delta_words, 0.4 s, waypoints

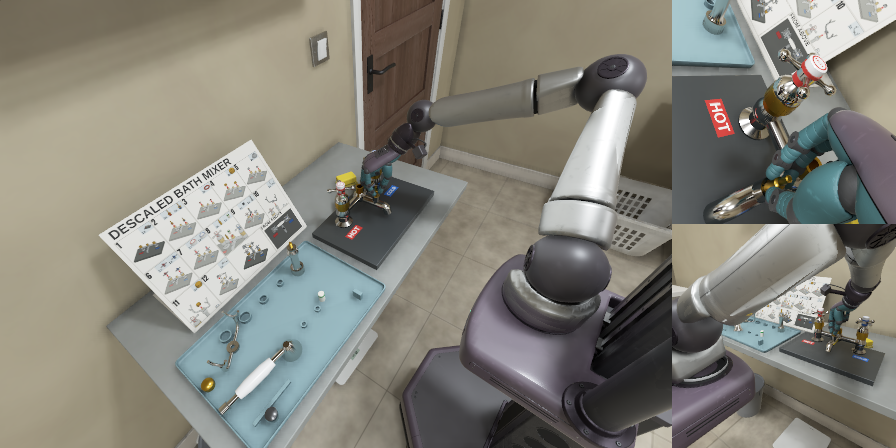R 68 580 709, -2 100 -1, -100 -2 -7, 4, tips 15 36 124, 23 55 125, 6 55 125, -11 42 57, -22 41 52. Base. Camera 1504, -6 71 71, 100 9 0

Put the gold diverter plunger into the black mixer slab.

R down 3 open 7t500495500i500504500m500504500r500500500l501500501 B500500500
